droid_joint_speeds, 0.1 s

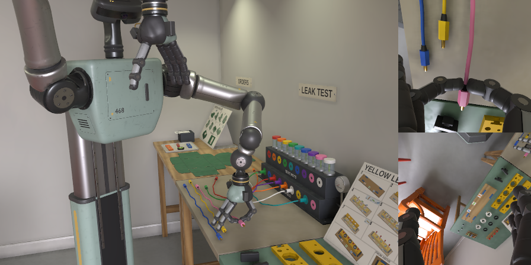R joints 160 22 -130 100 -77 60 62, 456 -165 583, 0 0 -100, 0 100 0, 126, tips 0 -75 145, 23 74 147, 0 74 147, -23 74 147. L joints 64 52 -94 112 -71 -21 25, 397 231 51, -2 -5 -100, 52 85 -5, 2, tips 0 12 127, 23 -88 141, 0 -8 130, -23 -86 141. Torso joints 838. Base. Camera 1112 -753 628, -66 73 -20, 75 66 -4

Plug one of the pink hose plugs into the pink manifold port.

[0.00, 0.00, 0.00, 0.00, 0.00, 0.00, 0.00, 0.00, 0.000, 0.000, 0.000, 0.000, 0.000, 0.000, 0.000, 0.000, 0.000, 0.000, 0.000, 0.000, 0.01, 0.01, 0.01, 0.01, -0.02, 0.01, 0.01, 1.00, 0.000, 0.000, 0.000, 0.000, 0.010, 0.001, 0.000, 0.000, 0.000, 0.000, 0.000, 0.000, 0.000, 0.000, 0.000, 0.00]
